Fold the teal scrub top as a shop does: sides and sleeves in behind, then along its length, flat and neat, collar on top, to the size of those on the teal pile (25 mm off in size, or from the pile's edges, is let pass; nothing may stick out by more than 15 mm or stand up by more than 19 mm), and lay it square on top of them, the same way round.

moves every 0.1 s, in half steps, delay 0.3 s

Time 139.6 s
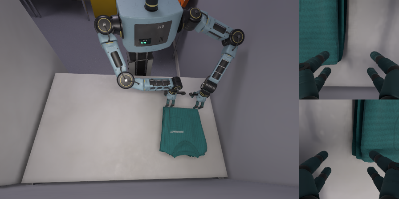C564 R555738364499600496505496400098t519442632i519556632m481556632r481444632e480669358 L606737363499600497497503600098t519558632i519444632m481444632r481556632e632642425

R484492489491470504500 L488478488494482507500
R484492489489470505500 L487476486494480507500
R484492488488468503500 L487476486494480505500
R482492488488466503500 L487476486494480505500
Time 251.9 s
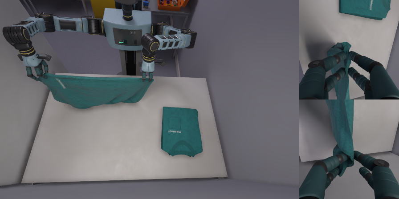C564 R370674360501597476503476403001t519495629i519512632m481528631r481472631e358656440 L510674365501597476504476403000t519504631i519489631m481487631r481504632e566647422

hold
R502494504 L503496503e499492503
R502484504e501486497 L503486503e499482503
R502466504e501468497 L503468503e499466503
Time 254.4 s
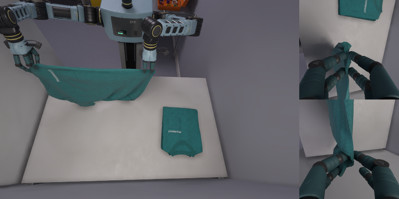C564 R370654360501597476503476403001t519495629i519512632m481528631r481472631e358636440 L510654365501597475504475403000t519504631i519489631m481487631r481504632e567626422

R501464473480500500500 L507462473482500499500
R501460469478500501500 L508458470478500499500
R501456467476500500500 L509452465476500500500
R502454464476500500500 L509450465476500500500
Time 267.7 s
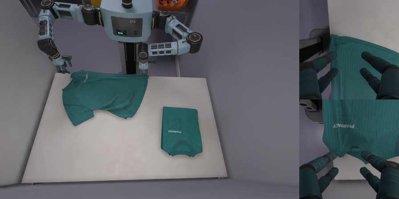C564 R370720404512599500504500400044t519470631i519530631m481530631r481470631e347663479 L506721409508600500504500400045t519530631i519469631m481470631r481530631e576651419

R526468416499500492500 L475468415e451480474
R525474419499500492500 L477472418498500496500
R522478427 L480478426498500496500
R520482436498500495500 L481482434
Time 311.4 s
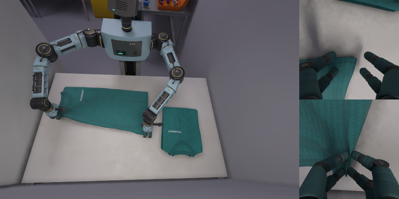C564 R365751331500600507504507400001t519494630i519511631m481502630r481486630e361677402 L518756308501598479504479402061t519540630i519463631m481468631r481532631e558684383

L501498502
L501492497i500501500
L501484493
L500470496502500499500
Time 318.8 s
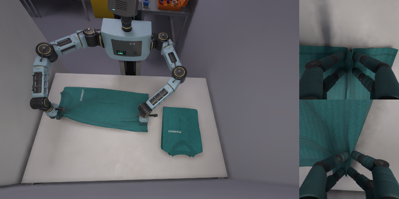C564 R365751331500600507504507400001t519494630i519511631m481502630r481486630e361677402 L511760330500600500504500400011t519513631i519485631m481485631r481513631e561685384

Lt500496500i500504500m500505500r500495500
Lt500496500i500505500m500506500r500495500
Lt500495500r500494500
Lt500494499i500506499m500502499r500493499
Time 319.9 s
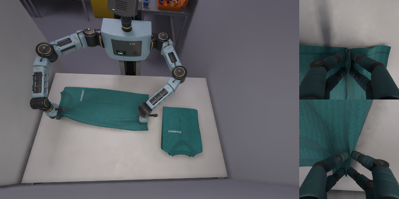C564 R365751331500600507504507400001t519494630i519511631m481502630r481486630e361677402 L511760330500600500504500400001t519507631i519490631m481489632r481506632e561685384

R502488510 L505492506
R501476517 L509478509
R501464526 L511462515
R499458533 L512448521502500499500
R499454538 L511440526
R501452541 L510438528503500501500
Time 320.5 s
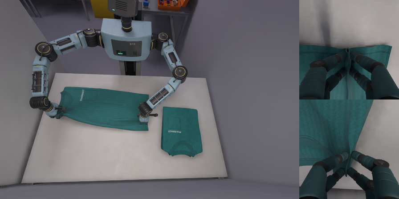C564 R365748333500600507504507400001t519494630i519511631m481502630r481486630e359677405 L511757331500600500504500400001t519507631i519490631m481489632r481506632e563683385

R502448543 L510436533503500501500e524466514
R502446548 L508436538504500500500
R500444553 L509434544
R499444557 L508434551504500500500
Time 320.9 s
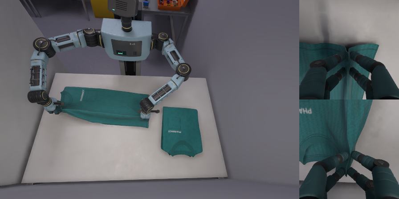C564 R364740339500600506504506400001t519494630i519511631m481502630r481486630e355675412 L513747335500600501504501400001t519507631i519490631m481489632r481506632e568679387

R500444559 L508434558
R501442561 L508434562504500500500
R500442564 L507434565504500500500
R500440564 L506434567
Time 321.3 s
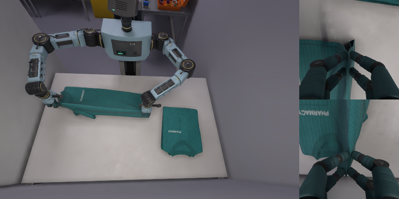C564 R364732348499600506504506400001t519494630i519511631m481502630r481486630e352675420 L514737343500600503504503400001t519507631i519490631m481489632r481506632e572673390

R499442566 L505434570504500500500
R499440566 L504434568
R499442566 L504436568504500500500
R501442565 L504438568
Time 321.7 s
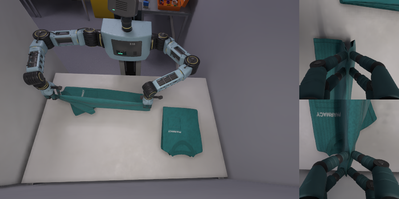C564 R364722357499600506504506400001t519494630i519511631m481502630r481486630e349677429 L514726353500600504504504400001t519507631i519490631m481489632r481506632e578669395

R500446564 L502440569
R499448562 L502442569
R500452559 L502448563e513476520
R500456555e499498531 L502454558e511476519
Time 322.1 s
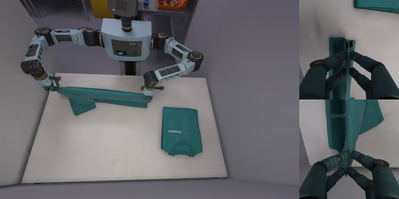C564 R363713368499600506504506400001t519494630i519511631m481502630r481486630e348679437 L514716364499600505504505400001t519507631i519490632m481489632r481506632e581666399

R499460551e500482535 L502458554504500498500e508484514
R499460551e501472541 L502458554e507482515
R499460551e505466540 L500460555
R501462550e506468537 L500462555
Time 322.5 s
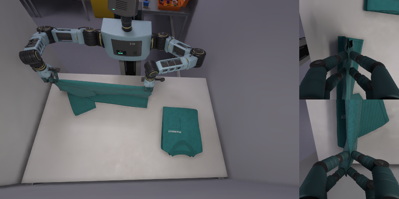C564 R363706377500600506504506400001t519494630i519511631m481502630r481486630e348679443 L514708374500600506504506400001t519507631i519490632m481489632r481506632e584662402

R501466546e506468539 L501464550
R501470541e507474534 L500468544
R501476532e505482526 L502476534
Re503490516
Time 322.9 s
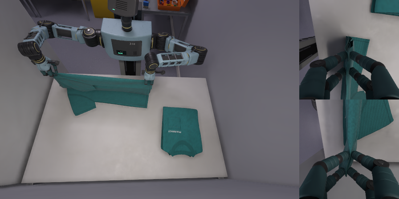C564 R363700384499600506504506400001t519494630i519511631m481502630r481486630e348674450 L514702382500600507504507400001t519507631i519490632m481489632r481506632e585659405

hold
L502498505
hold
hold
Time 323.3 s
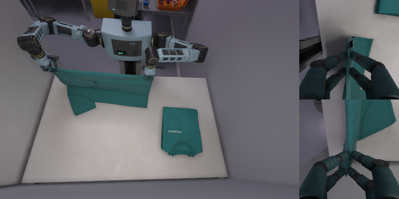C564 R363697388500600506504506400001t519494630i519511631m481502630r481486630e349672454 L514699386500600507504507400001t519507631i519490632m481489632r481506632e585658406

hold
hold
hold
hold
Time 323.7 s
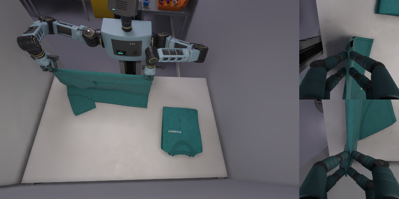C564 R363697388500600507504507400001t519494630i519511631m481502630r481485630e349672454 L514699386500600507504507400001t519507631i519490632m481489632r481506632e585658406

hold
hold
R502498504
hold
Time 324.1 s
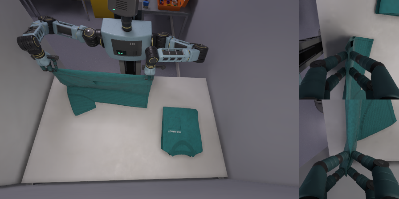C564 R363697388500600507504507400001t519494630i519511631m481502630r481485630e349672454 L514699386500600507504507400001t519507631i519490632m481489632r481506632e585658406

hold
hold
hold
hold
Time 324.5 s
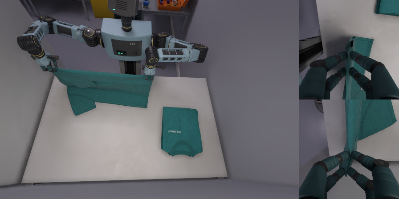C564 R363697388500600507504507400001t519494630i519511631m481502630r481485630e349672454 L514699386500600507504507400001t519507631i519490632m481489632r481506632e585658406

R501500502 L500500491
R500502500500502500500e501494502 L499500478498502501500
R499506498e502490504 L498502466
R499508498500504500500e502488505 L497502460500504500500
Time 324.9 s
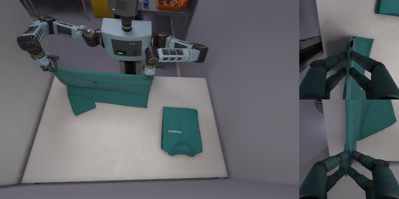C564 R363697388500600507504507400001t519494630i519511631m481502630r481485630e349672454 L514699386500600507504507400001t519507631i519490632m481489632r481506632e585658406

R500510496e503486501 L497504453500504500500
R499512494500504500500e502488499 L497506449500504500500
R500514491500504500500e501490497 L497508444498504501500
R500516491500506500500e500492496 L498512442498506501500
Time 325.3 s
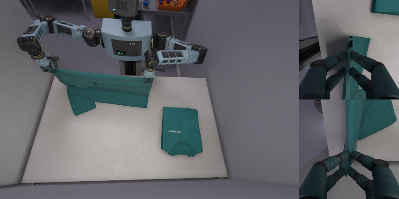C564 R362699388500600507502507400001t519494630i519511631m481502630r481485630e349670455 L513699379500600507502507400001t519507631i519490632m481489632r481506632e583658403

R501516488500506500500e499498492 L497516440498506501500
R502518484500506500500e497502488 L496518438498506501500
R499524478500506500500 L496524438498506501500
R499528472 L497530440498506501500
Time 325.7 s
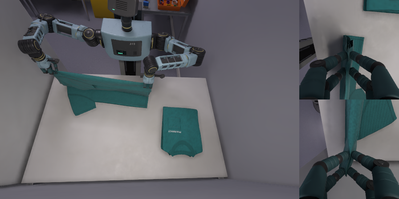C564 R362702386500600507499507400001t519494630i519511631m481502630r481485630e349668454 L513701370500600508500508400001t519507631i519490632m481489632r481506632e580659400

R499536463500504500500 L498538446
R498544457500504500500 L497546453498504501500
R498550451 L496550458
R495552450 L498554461
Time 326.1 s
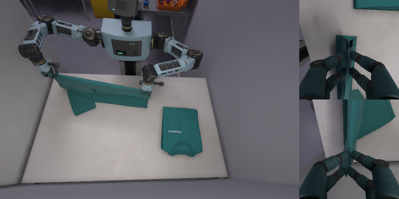C564 R362706381500600507497507400001t519494630i519511631m481502630r481486630e349670450 L512706360500600508497508400001t519507631i519490632m481489632r481506632e576661396

R496548451498502501500 L499552463497502499500
R497546455 L499548468
R499542459498502501500 L499544472
R498538461 L499542474498502501500
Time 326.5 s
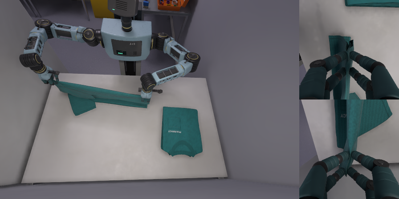C564 R361715373501600508495508400001t519494630i519511631m481502630r481486630e348673443 L511714353500600508495508400001t519507631i519490632m481489632r481506632e573665393

R498534466 L499538478
R498528470 L501534482
R501520482 L500522489
hold
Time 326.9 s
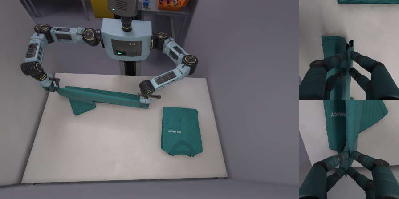C564 R360721366501600507495507400001t518494630i519511631m481502630r481486630e348676437 L510721348501600507494507400001t519507631i519490632m481489632r481506632e571668390

R502502499
hold
R501498502500502500500
hold
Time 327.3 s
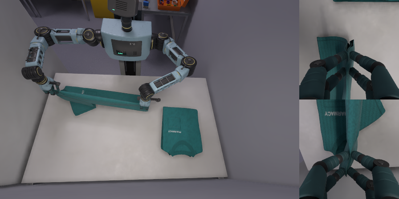C564 R360724363501600507495507400001t518494630i519511631m481502630r481486630e348677435 L510724346500600507494507400001t519507631i519490632m481489632r481506632e571669390

hold
hold
hold
hold
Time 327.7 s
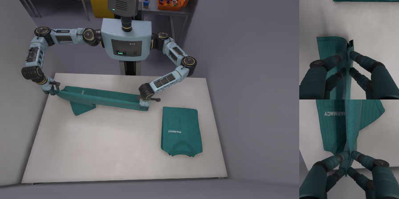C564 R360724363501600507494507400001t518494630i519511631m481502630r481486630e348678435 L510724346500600507494507400001t519507631i519490632m481489632r481506632e571669390

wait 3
R501498493 L502500499
R501498482 L502500495500502500500
R500498471 L502502490
R499500463 L501506488
R499504459 L502510486
R499508459 L502514486
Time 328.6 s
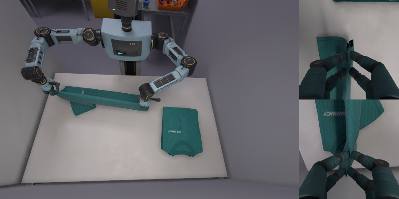C564 R360724362501600507494507400001t518494630i519511631m481502630r481486630e348679432 L510724346500600507494507400001t519507631i519490632m481489632r481506632e570669389

R499516459 L502520484
R499524463499502503500 L500528485
R499538474 L501538487
R501548482 L501544488
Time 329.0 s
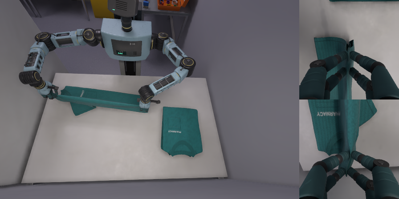C564 R360725355501600507494507400001t518494630i519511631m481502630r481486630e350683425 L510726343501600507493507400001t519507631i519490632m481489632r481506632e569670388

R501554487 L501548488
R501554487 L501550487
R499552478 L499548478
R498550470 L500548470
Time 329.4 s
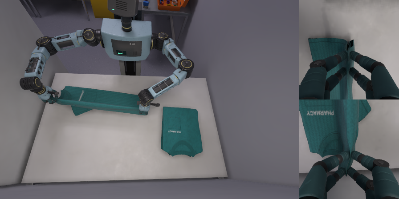C564 R359732350500600507493507401001t518494630i519511631m481502630r481486630e351686422 L510732340501600507493507400001t519507631i519490632m481489632r481506632e567673387

R498546461 L498546461
R498542457 L498546457
R499540454 L498542457
R498540457 L498542457
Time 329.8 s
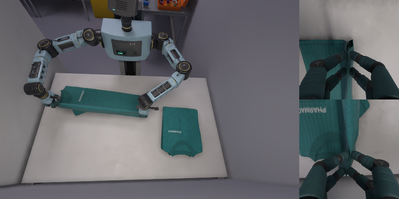C564 R359741346500600507493507401001t518494630i519511631m481502630r481486630e353689418 L509740336500600507493507400001t519507631i519490632m481489632r481506632e563677385

R499538459 L499538459
R498536461 L498538461
R500534461 L499534463
R499530463 L499532468
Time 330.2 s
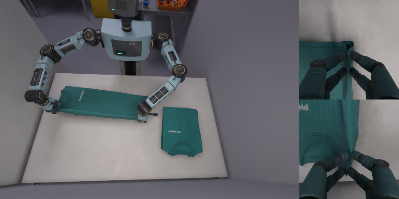C564 R358748338501600508493508401001t518494630i519511631m481502630r481486630e358693410 L509748329501600508493508401001t519507631i519490632m481489632r481506632e557681382

R500528465 L500528470
R500524470 L500526471
R499522472 L499524474
R498518477 L499520478
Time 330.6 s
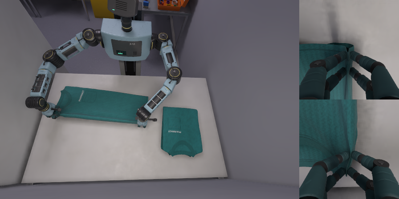C564 R358753332501600507493508401001t518494630i519511631m481502630r481486630e363696404 L508753322500600508493508401001t519507631i519490632m481489632r481506632e551684381

R502512484 L501512487
hold
R502500499498500501500
hold
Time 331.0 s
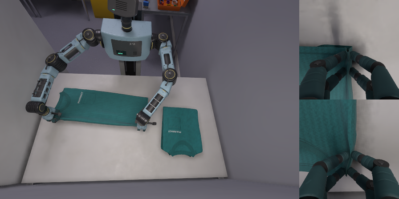C564 R357757327501600507493507401001t518494630i519511631m481502630r481486630e367697399 L508757318500600507493507400001t519507631i519490632m481489632r481506632e545687380

L501500502
hold
hold
Rt500524485i500464474m500468474r500532480 Lt499475484i500538473m500539472r500463471
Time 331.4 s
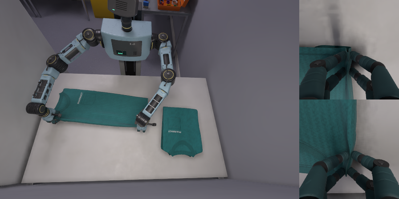C564 R358758326500600507493507400001t518494630i519511631m481502630r481486630e367697399 L508758317500600507493507400001t519507631i519490631m481489632r481506632e544687380

Rt500508494i500481489m500487490r500517492 Lt499491493i500520488m500521487r500483487
Rt500489500i500505499m500513500r500497500 Lt499511499i500495498m500495498r500509498
Rt500482501i500515500m500522501r500489502 Lt500518500i500485500m500486499r500519499
Rt500481501i500518501m500525501r500486502 Lt500519501i500481501m500482500r500521500
Rt500487501i500514501m500518501r500489502 Lt500512501i500485501r500516501
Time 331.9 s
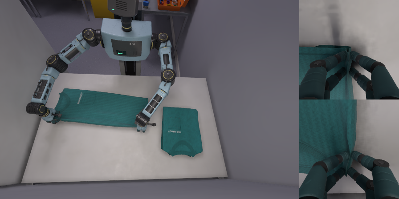C564 R358758326500600507493507400002t519492630i519510631m481503630r481486629e367697399 L508758317500600507493507400002t519508631i519490631m481490631r481507631e544687380

Rt500496500i500506500m500507500r500495500 Lt500504500i500494500m500494500r500506500
Ri500501500r500499500 Lt500499500m500499500
R502498499497500499500m500498500 L502498499498500501500i500501500r500499500
R502498495491500500500t500501500 L502498495492500501500m500501500
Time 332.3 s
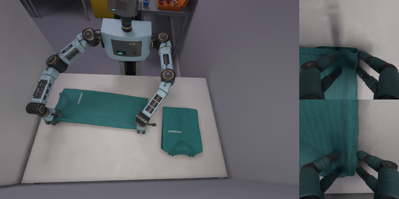C564 R357758326500600507493507400036t519473631i519525631m481526631r481475631e367697399 L508758317501600507493507400036t519527631i519474631m481474631r481526631e544687380

R501498488485500500500 L501498488485500500500t500498499i500504499m500504499r500496499
R499496483481500502500 L501498482478500501500t500499500i500501500m500501500r500499500
R499494478477500504500 L501496478477500502500t500500501
R499494472475500502500 L501496473475500502500t500501501
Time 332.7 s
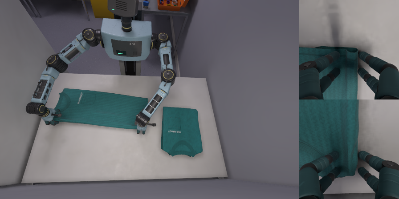C564 R358758325501600504493504400035t519474631i519526631m481525631r481474631e366697400 L508758316500600505493505400034t519525631i519475631m481474631r481526631e545687380

R500494470475500502500 L498496470477500502500i500499500
R500492470477500502500e495496502 L498494470477500504500
R500486471481500502500 L499486472481500502500
R500474476487500499500 L500476476486500502500
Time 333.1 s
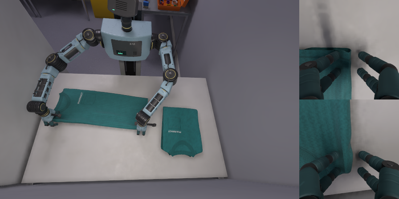C564 R357758321499600492493492401035t519475631i519526631m481525631r481474631e365698402 L508758312500600492493492401033t519525632i519476631m481475631r481525631e548686380

R504464485 L500464485
R506452495 L499454494
R513442505501500502500 L497444503502500499500
R517432514504500500500 L497434512504500500500
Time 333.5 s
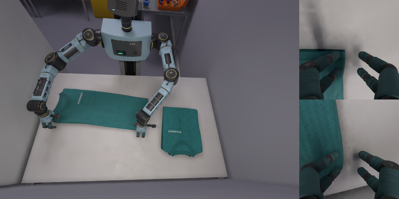C564 R357755316499598483493482402035t519475631i519525631m481525631r481474631e364697402 L507755307499598482494482402034t519525632i519475631m481475631r481525631e549685380

R522426521506500499500 L496426520506500499500
R527422525508500499500 L496420526509500500500e503458501
R533422534509500500500 L497416532511500500500
R536420541511500500500 L496414539511500500500
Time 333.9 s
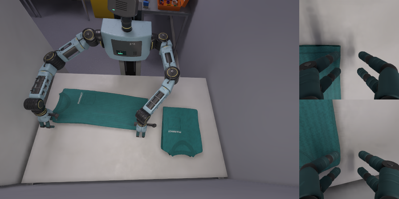C564 R359746316499599483493483402035t519475631i519525631m481525631r481474631e363694403 L507746307499599483494483402034t519525632i519475631m481475631r481525631e550680380

R540420550511500500500 L493412547511500500500
R543422557513500499500 L491414554511500500500
R546426565513500499500 L492416561513500499500
R549432570513500499500e485478520 L491422568513500499500
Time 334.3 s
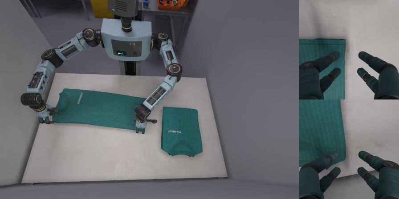C564 R363734321499599488493488401035t519475631i519525631m481525631r481474631e360690405 L506733312499599488494488401034t519525632i519475631m481475631r481525631e552672381

R548438573513500499500 L492426569513500499500
R546446574511500500500 L492434569511500500500
R544456570510500498500 L492442565509500500500
R542464564510500498500 L492452561509500500500
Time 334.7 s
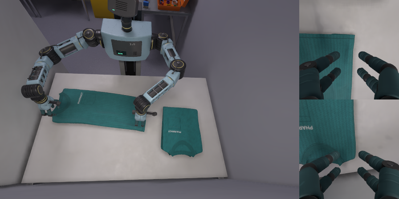C564 R370722331499600493493493400035t519475631i519525631m481525631r481474631e357687408 L504720322500600494494494400034t519525632i519475631m481475631r481525631e556666383

R532474552 L493464549
R521484532
L500490515
R506498508 L501496506502500499500
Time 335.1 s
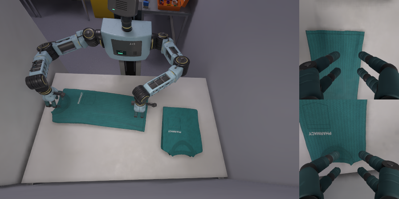C564 R377715342499600498493498400035t519475631i519525631m481525631r481474631e355685412 L502710332500600498494498400034t519525632i519475631m481475631r481525631e559662385

hold
hold
R517502508500492500500t500494500i500506500m500507500r500494500 L502504505500504500500t500506499i500494500m500494500r500506500
R532504512500484500500t500482500i500518500m500519500r500482500 L501508508500510500500t500517499i500482500m500482500r500518500
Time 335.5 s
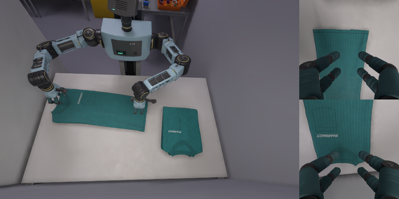C564 R379714345500600500493500400035t519475631i519525631m481525631r481474631e355685413 L502709334500600500494500400034t519525632i519475631m481475631r481525631e559661385

R545508517500476500500t500478500i500522500m500523500r500478500 L500512511500514500500t500522499i500477500m500477500r500523500
R553510520500472500500m500518500 L499512512500516500500t500517500r500519500
R558512522500468500500 L499514512500518500500
R565512523500466500500 L499516513500520500500
